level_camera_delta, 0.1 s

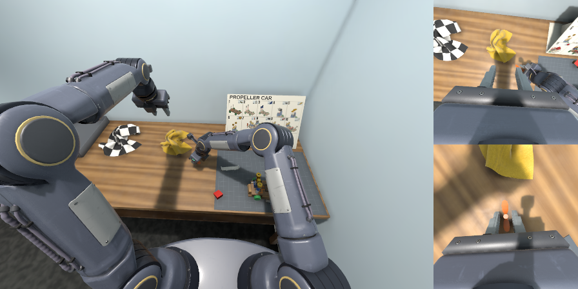R -118 713 525, -35 91 23, 55 0 83, 26. L -225 397 528, 2 91 41, 100 0 -5, 43. Base. Camera 728, 0 75 67, 100 0 0

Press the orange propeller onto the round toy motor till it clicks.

R500500500500500500481 L500500500
